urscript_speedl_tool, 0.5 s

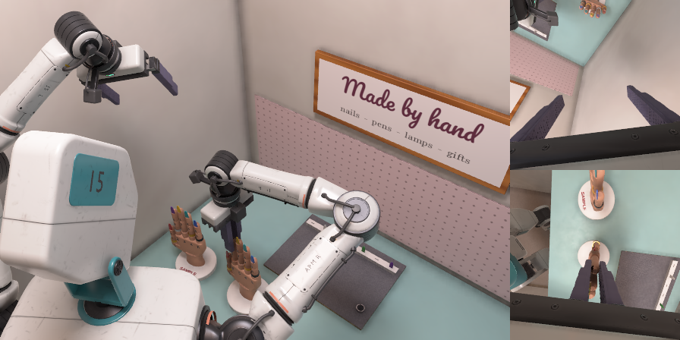R -110 917 722, 0 100 0, 66 0 75, 16. L -281 551 862, 15 82 55, -99 15 4, 128. Base. Camera 1930, -4 68 73, 100 6 0

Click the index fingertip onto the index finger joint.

speedl(in_tool([0.000, -0.001, 0.000, 0.00, 0.01, 0.00]), a=5) # right
rq_move(194) # right
speedl(in_tool([0.000, 0.000, 0.000, 0.00, 0.00, 0.00]), a=5) # left
rq_move(0) # left
set_base([0.000, 0.000, 0.000])
